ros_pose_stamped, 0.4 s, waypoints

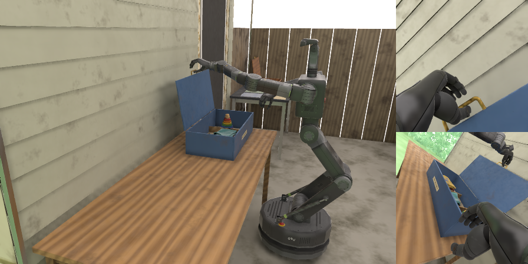R 328 -337 972, 21 31 -93, 53 76 38, 48, tips 15 15 125, 21 78 126, 4 79 126, -12 79 122, -27 82 109. L 809 61 1301, 82 0 -58, -58 0 -82, 25, tips 15 -26 124, 21 -65 125, 4 -66 125, -12 -64 122, -28 -66 109. Base. Camera -21 2176 1572, 33 -89 -31, -94 -35 1
right_pose: {position: {x: 0.3283, y: -0.3369, z: 0.9723}, orientation: {x: 0.293, y: 0.937, z: 0.184, w: 0.055}}
right_gripper: {position: 0.0483}
right_thumb: {thumb_x: 0.0151, thumb_y: 0.0153, thumb_z: 0.1246}
right_index: {index_x: 0.0213, index_y: 0.0781, index_z: 0.1258}
right_middle: {middle_x: 0.0037, middle_y: 0.0790, middle_z: 0.1255}
right_ring: {ring_x: -0.0121, ring_y: 0.0792, ring_z: 0.1216}
right_little: {little_x: -0.0273, little_y: 0.0815, little_z: 0.1095}
left_pose: {position: {x: 0.8088, y: 0.0611, z: 1.3013}, orientation: {x: -0.628, y: 0.627, z: -0.325, w: 0.327}}
left_gripper: {position: 0.0246}
left_thumb: {thumb_x: 0.0151, thumb_y: -0.0260, thumb_z: 0.1242}
left_index: {index_x: 0.0211, index_y: -0.0650, index_z: 0.1249}
left_middle: {middle_x: 0.0040, middle_y: -0.0662, middle_z: 0.1248}
left_ring: {ring_x: -0.0123, ring_y: -0.0636, ring_z: 0.1215}
left_little: {little_x: -0.0276, little_y: -0.0658, little_z: 0.1090}
base: {forward: 0.0000, left: 0.0000, turn_left: 0.000}

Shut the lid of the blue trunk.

right_pose: {position: {x: 0.3283, y: -0.3368, z: 0.9724}, orientation: {x: 0.293, y: 0.937, z: 0.184, w: 0.055}}
right_gripper: {position: 0.0481}
right_thumb: {thumb_x: 0.0152, thumb_y: 0.0150, thumb_z: 0.1246}
right_index: {index_x: 0.0213, index_y: 0.0783, index_z: 0.1258}
right_middle: {middle_x: 0.0037, middle_y: 0.0791, middle_z: 0.1255}
right_ring: {ring_x: -0.0121, ring_y: 0.0794, ring_z: 0.1217}
right_little: {little_x: -0.0272, little_y: 0.0817, little_z: 0.1095}
left_pose: {position: {x: 0.8061, y: 0.0613, z: 1.2980}, orientation: {x: -0.628, y: 0.627, z: -0.326, w: 0.327}}
left_gripper: {position: 0.0000}
left_thumb: {thumb_x: 0.0166, thumb_y: -0.0467, thumb_z: 0.1185}
left_index: {index_x: 0.0211, index_y: -0.0560, index_z: 0.1230}
left_middle: {middle_x: 0.0039, middle_y: -0.0612, middle_z: 0.1235}
left_ring: {ring_x: -0.0123, ring_y: -0.0619, ring_z: 0.1214}
left_little: {little_x: -0.0274, little_y: -0.0643, little_z: 0.1090}
base: {forward: 0.0001, left: 0.0000, turn_left: 0.000}
